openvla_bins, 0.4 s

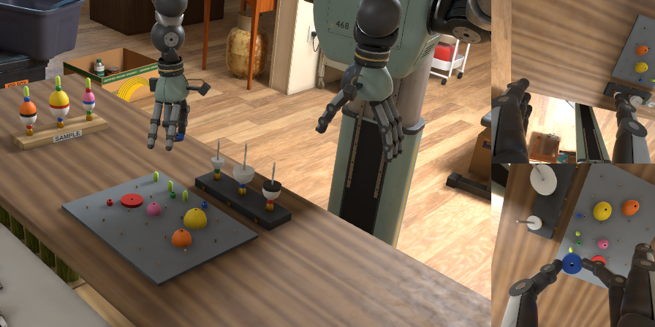R -164 -76 1540, 5 91 42, -33 41 -85, 27, tips 0 -25 145, 23 94 136, 0 19 147, -23 94 137. L 209 -49 1200, -8 88 47, -82 -32 47, 126, tips 0 76 145, 23 -74 147, 0 -74 147, -23 -74 147. Base. Camera 844, 8 -88 -46

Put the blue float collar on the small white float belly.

164 114 159 129 109 118 24 128 128 128 128 128 128 128 128 128 128 128 128 128 128 128 128 128 128 255 128 128 128 128 128 128 128 128 128 128 128 128 128 128 128
